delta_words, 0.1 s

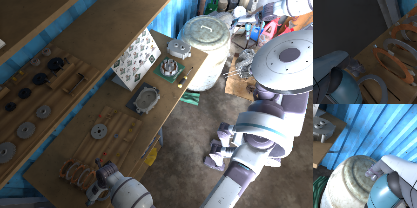R 566 1033 1074, 1 100 0, -68 0 73, 119, tips 21 -14 152, 30 130 154, 6 130 155. L -373 1135 10, 0 100 0, 70 0 72, 118, tips 21 11 153, 34 -127 154, 9 -128 154. Base. Camera 1185, -5 90 43, 100 5 0

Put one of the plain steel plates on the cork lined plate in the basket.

R right 0t500500500 L right 1 down 11 open 1t500500500i500500500m500501500 B500500500
